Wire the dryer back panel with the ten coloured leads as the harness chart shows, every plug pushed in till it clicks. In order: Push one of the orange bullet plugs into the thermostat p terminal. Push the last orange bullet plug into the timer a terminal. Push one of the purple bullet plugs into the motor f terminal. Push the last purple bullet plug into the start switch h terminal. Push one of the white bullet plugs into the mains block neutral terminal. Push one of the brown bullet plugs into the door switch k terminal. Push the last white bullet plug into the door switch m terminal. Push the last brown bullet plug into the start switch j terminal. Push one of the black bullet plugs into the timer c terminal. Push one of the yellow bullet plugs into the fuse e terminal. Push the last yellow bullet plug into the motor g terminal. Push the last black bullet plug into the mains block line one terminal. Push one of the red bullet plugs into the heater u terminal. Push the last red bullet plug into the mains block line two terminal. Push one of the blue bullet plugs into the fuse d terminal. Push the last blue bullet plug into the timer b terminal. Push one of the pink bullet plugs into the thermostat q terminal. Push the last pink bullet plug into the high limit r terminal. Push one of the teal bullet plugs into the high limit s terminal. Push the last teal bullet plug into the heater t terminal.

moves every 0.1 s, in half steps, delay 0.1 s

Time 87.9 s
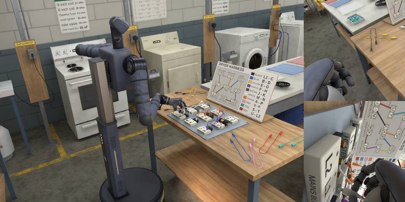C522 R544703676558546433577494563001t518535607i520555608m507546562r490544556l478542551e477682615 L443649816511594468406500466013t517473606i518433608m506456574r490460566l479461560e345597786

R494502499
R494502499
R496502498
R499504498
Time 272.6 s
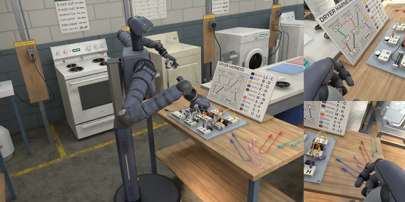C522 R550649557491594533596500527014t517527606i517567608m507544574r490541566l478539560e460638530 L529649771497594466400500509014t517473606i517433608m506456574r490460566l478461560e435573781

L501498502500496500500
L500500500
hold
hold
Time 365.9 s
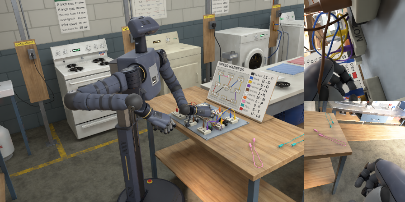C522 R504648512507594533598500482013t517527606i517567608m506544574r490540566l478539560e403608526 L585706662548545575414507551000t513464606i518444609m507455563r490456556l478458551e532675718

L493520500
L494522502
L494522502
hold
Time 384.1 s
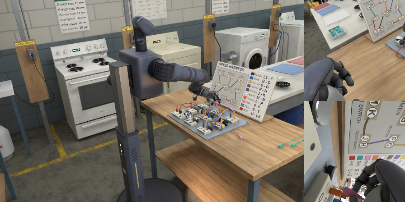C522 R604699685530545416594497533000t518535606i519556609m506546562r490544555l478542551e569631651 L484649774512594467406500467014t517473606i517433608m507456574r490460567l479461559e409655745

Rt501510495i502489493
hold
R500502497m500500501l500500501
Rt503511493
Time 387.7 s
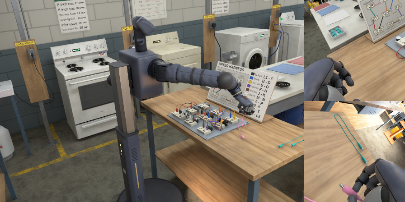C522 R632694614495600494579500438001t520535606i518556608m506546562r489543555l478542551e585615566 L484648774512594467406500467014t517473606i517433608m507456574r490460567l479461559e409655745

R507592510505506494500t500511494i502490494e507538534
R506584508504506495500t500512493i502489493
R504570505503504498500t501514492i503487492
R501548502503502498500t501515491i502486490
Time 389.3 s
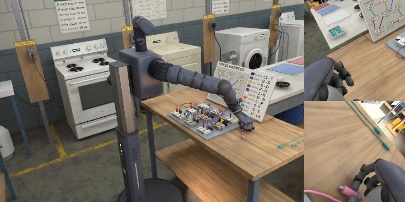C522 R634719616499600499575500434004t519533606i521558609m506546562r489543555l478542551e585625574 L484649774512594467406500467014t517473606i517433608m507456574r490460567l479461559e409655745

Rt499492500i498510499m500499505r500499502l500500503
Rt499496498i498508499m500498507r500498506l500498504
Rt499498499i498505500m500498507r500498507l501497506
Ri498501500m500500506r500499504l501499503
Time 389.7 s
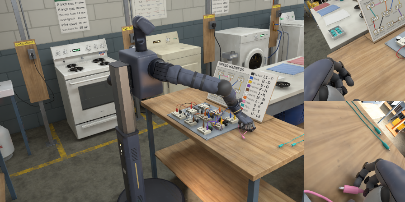C522 R634719616499600499575500434014t518526606i519567608m506544568r490542560l477541554e585626574 L484649774512594467406500467014t517473606i517433608m507456574r490460567l479461559e409655745

R500498500m500500505r500501503
R500492500r500500502l501500502
R499486498l500500502
R491478491
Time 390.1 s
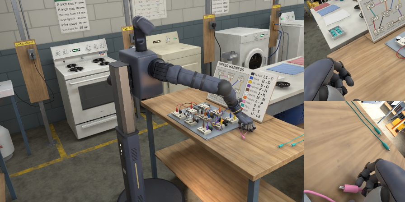C522 R634718617499600499575500434014t518526606i517568608m506543574r490541564l478540557e585625573 L484649774512594467406500467014t517473606i517433608m507456574r490460567l479461559e409654745

R486472483r500499501l500500501
R479472478l501499501
R476474473r500499501
R478474474r500500501
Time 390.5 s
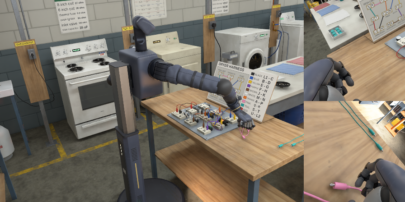C522 R631712613499600499575500434014t518526606i517568608m506543574r490540565l478540559e583621566 L484649774512594467406500467014t517473606i517433608m507456574r490460567l479461559e409655745

R482476478e492480476
R489486488
hold
R502500499
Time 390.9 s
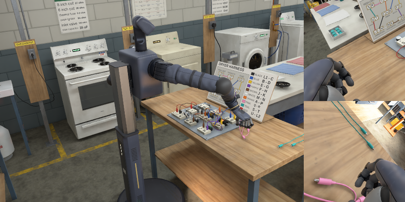C522 R627708609499600499575500434014t518526606i517568608m506543574r490540566l479539559e582618562 L484649774512594467406500467014t517473606i517433608m507456574r490460567l479461559e409654745

hold
R500494500
R500472500
R502450499502496499500
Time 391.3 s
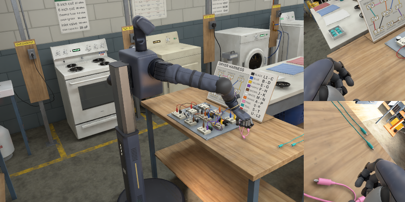C522 R628707609499600499575500434014t518526606i517568608m506543574r490540566l479539559e582617562 L484649774512594467406500467014t517473606i517433608m507456574r490460567l479461559e409654745

R506444491513486491500
R511450485524478482500
R512470479531472478500
R515490479534470478500
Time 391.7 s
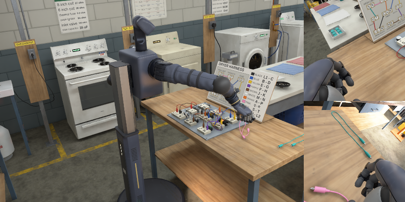C522 R630696607507599511582500443014t518526606i517568608m506543574r490540566l479539559e573612548 L484649774512594467406500467014t517473606i517433608m507456574r490460567l479461559e409654745

R518506480536470481500
R518516484536470481500
R516536491533472484500
R513556501527478490500
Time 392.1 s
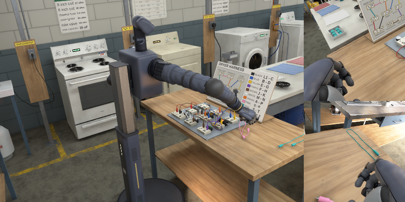C522 R634697605515591538593500463014t518526606i517568608m506543574r490540566l479539559e565612539 L484649774512594467406500467014t517473606i517433608m507456574r490460567l479461559e409654745

R507562507516488496500
R505554511509494499500
R501530509
hold
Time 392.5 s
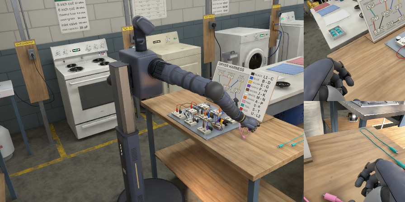C522 R636709607514586550596501472014t518526606i517568608m506543574r490540566l479539559e567617542 L485649774512594467406500467014t517473606i517433608m507456574r490460567l479461559e409654745

hold
hold
R506518523e521508522
R512536543499500498500e532528541
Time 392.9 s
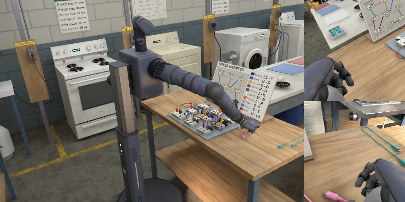C522 R635709607514586550596500472014t518526606i517568608m506543574r490540566l479539559e569618543 L484649774512594467406500467014t517473606i517433608m507456574r490460567l479461559e409655745

R514546547e529538543
R509550533e525534541
R504532519e513524525
hold
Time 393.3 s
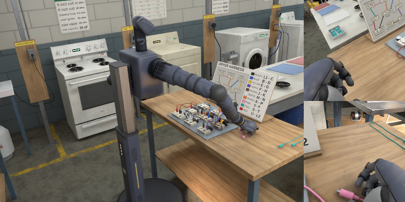C522 R638719616514586549596500472014t518526606i517568608m506543574r490540566l479539559e574625551 L485649774512594467406500467014t517473606i517433608m507456574r490460567l479461559e409655745

Rt499500500
Rt499504500i500496500
Rt500505500i501495500
hold
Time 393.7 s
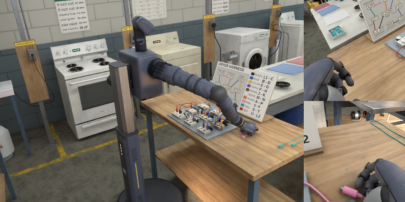C522 R638719616515586549596500472011t518528606i517566608m506543574r490540566l479539559e573625551 L484649774512594467406500467014t517473606i517433608m507456574r490460567l479461559e409655745

Ri501495500
Ri500495500
Rt499502500i500495500
Rt499503500i500495500
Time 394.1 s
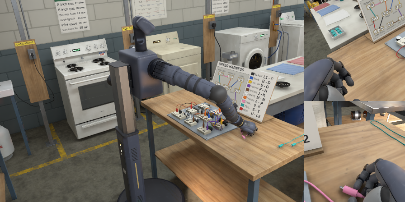C522 R638719616515586549596500472005t518531606i518560608m506543574r490540566l479539559e573625551 L484649774512594467406500467014t517473606i517433608m507456574r490460567l479461559e409655745

Rt499503500i500495500
Rt499500500i500499500
Rt500504498i501496498m500500499r500500499
Rt500507496i501493496m500500497r500500497l500500497
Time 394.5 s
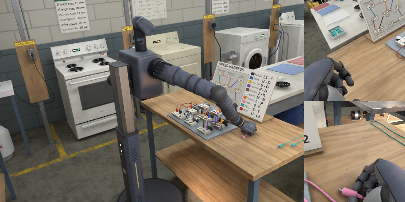C522 R638719616515586549596499472002t518533607i518557608m506543574r490540566l479539559e573625551 L484649774512594467406500467014t517473606i517433608m507456574r490460567l479461559e409655745

Rt501509496i502491495l501500497
Rt500507497i501493496m500500497r500500497
Rt500504498i501495498m500500497r500500497l501501498
Rt500504499i501496499m500500497l500500498
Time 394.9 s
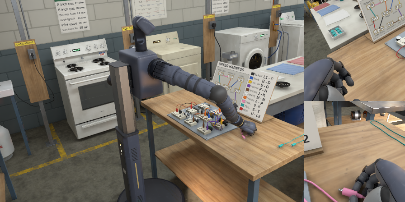C522 R638719616515586549596500472001t518534606i519556607m507544571r490540563l479539557e573625551 L484649774512594467406500467014t517473606i517433608m507456574r490460567l479461559e409655745

Rm500500497r500500497l500500498
Ri501495498m500500497r500501497l500500498
Rt500506498i500494497m500500497l500501498
Rt500508497i501492496m500500497r500501498l500501498
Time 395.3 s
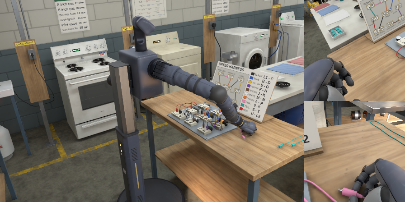C522 R638719616515586549596500472001t518534606i519556608m507544567r490541559l479540554e573625551 L484649774512594467406500467014t517473606i517433608m507456574r490460567l479461559e409655745

R501480502496500501500t501513493i502487492m500501498r500501499l500501499
R500454503492498503500t502520488i504482487r500501499
R494422522484494504500t502519489i503483488m500501499r500501499l500501499
R484400543470490507500t502514492i501486491m500501498r500501498l500501498
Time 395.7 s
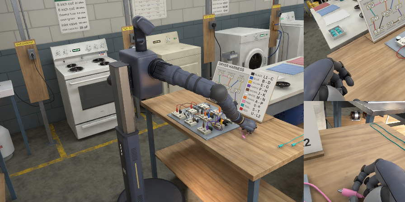C522 R638713617513588545596500473000t517535606i520556608m507545564r490542557l478541552e574619550 L485649774512594467406500467014t517473606i517433608m507456574r490460567l479461559e409655745

R474396563461486508500t502515492e526446523
R467402573457482509500t503518490i503483489r500501499e535448539
R465412582454482508500t503520488i503482487
R464424583451482508500t503522486i503480485
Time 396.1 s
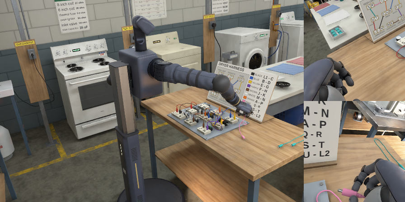C522 R631691630505598520599498484001t517535607i519555608m507545562r490543556l478542550e581608558 L484649774512594467406500467014t517473606i517433608m507456574r490460567l479461559e409655745

R462442584449482505500t503523485i504479484
R460464588448482503500e551470629 Le501500502
R460480588450482502500e542476647
R460490588448482500500
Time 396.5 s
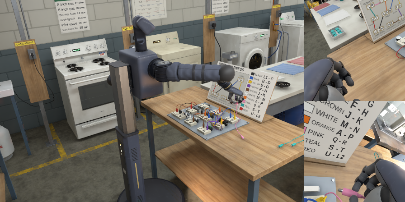C522 R623680646502599483600498498001t517535607i519556608m507545562r490543556l478542550e591602584 L484649774512594467406500467014t517473606i517433608m507456574r490460567l479461559e409655745

R460496588449482497500t503520487i504481486
R459500584449482495500t503515491i503485490m500500499r499501499
R458504582451482493500t502511494i502489493e483510651
R458512582453484492500e466516651
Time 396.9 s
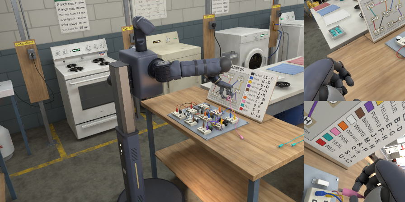C522 R614679663509585448599497513001t517535607i519556608m507545562r490544555l478542550e591603617 L484649774512594467406500467014t517473606i517433608m507456574r490460567l479461559e409655745

R459524584453484490500m500500501
R460536581452482488500
R466554566457484489500t502514492i503486491e432580608
R475574548467486489500t502517490i503484489e436604568
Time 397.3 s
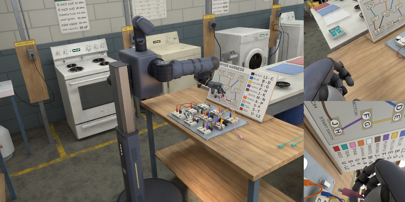C522 R606684680523559423596496526001t517535607i519556608m507545562r489544555l478542550e578615646 L484649774512594467406500467014t517473606i517433608m507456574r490460567l479461559e409655745

R485576523477490492500t503519489i504482488r500500501e447600536
R494564505485494493500t503521487i505481486e461576514
R500538497495496496500t503523485i505479484e481542501
R502514499t503522486i505480485
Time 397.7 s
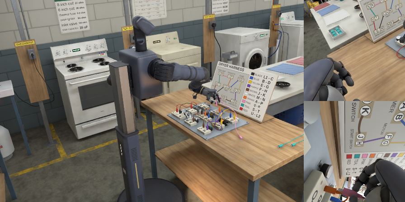C522 R603698685530545416595496532001t517535607i519556608m507545562r490544556l478542550e569632651 L484649774512594467406500467014t517473606i517433608m507456574r490460567l479461559e409655745

R502502499t502518489i504483488r500500499
Rt502513493i503487492m500500499r500500498
Rt501511494i502489493r500500499
hold
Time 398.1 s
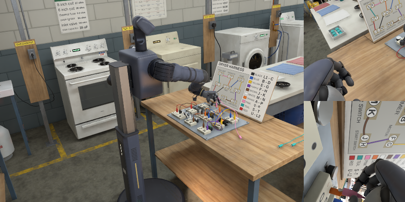C522 R604699685531545416594496533001t517535607i519556608m507545562r490544555l478542550e569632651 L484649774512594467406500467014t517473606i517433608m507456574r490460567l479461559e409655745

Rm500500501
hold
hold
Rt505511494i495492495
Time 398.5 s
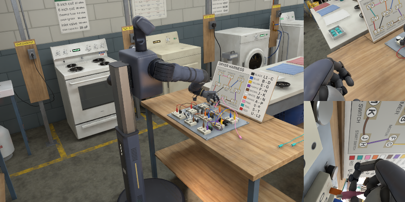C522 R604699685531545416594496533000t514535607i526553607m507545562r490544555l478542550e569632651 L484649774512594467406500467014t517473606i517433608m507456574r490460567l479461559e409655745

hold
hold
hold
hold
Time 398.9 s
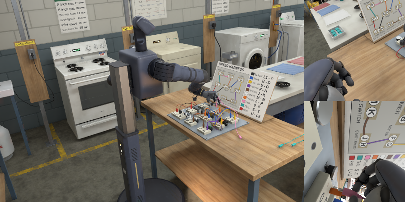C522 R604699685531545416594496533001t517535607i519555608m507545563r490544555l478542550e569632651 L484649774512594467406500467014t517473606i517433608m507456574r490460567l479461559e409655745

R500508500
R501514502500498500500
R501516502t502512493i502489493e492520496
R500514500e494522492
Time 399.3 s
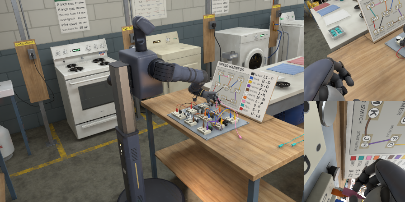C522 R604701685532545417594496533001t517535606i519555608m507545563r490544555l478542550e568634651 L484649774512594467406500467014t517473606i517433608m507456574r490460567l479461559e409655745

R499510498
hold
R500500500
hold
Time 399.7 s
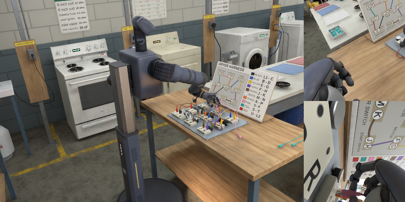C522 R604703685532545417594496533000t516535607i525554608m507545563r490544555l478542550e567636650 L484649774512594467406500467014t517473606i517433608m507456574r490460567l479461559e409655745

Rt505513493i497489493
hold
R502500499
R506500498i502490494
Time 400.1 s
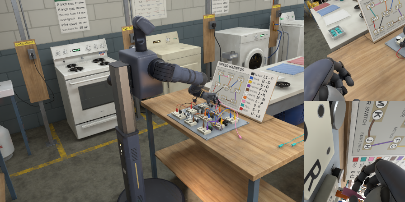C522 R604703685532545417594496533001t519534606i519555608m507545563r490544555l478542550e567636650 L484649774512594467406500467014t517473606i517433608m507456574r490460567l479461559e409655745

R508502497502500499500e501512494
R508502497e502514489
R506500498e501510492
R507500500e499508496
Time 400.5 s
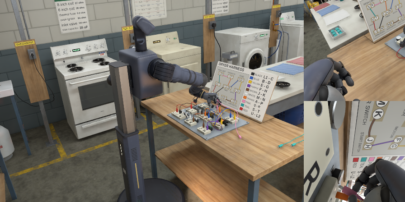C522 R605703684532546417594495533001t519535606i519555608m507545563r490544555l478542550e568637649 L484649774512594467406500467014t517473606i517433608m507456574r490460567l479461559e409655745

R508502497500502497500e498508497
R508502497e498506494
Rt501512494i502489493e498510494
R503502500
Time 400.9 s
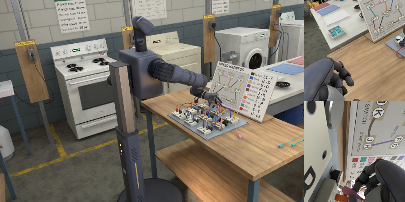C522 R607703684532546417594494533001t519535606i519555608m507545563r490544555l478542550e567640648 L484649774512594467406500467014t517473606i517433608m507456574r490460567l479461559e409655745

R502506499
R500508500i498488492e493514497
R500508500e494514492
R499506498e495514494
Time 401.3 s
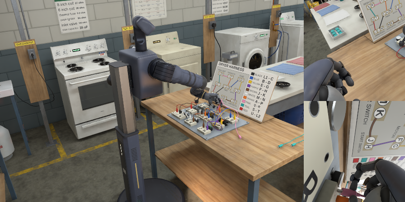C522 R607704684532545417594494533001t517535606i520555608m507545563r490544555l478542550e566642647 L484649774512594467406500467014t517473606i517433608m507456574r490460567l479461559e409655745

R500508497t503515492i503487492r500500501
Rt503517491i503485490
Rt504519489i504482488
Rt504521487i504480486
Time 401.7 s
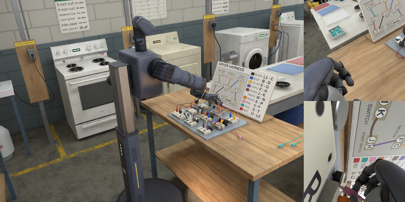C522 R607705684532546417594493532000t517535606i519556608m507545563r490544556l478542550e566643647 L484649774512594467406500467014t517473606i517433608m507456574r490460567l479461559e409655745

Rt505523485i505478483
Rt505524484
hold
R500502500
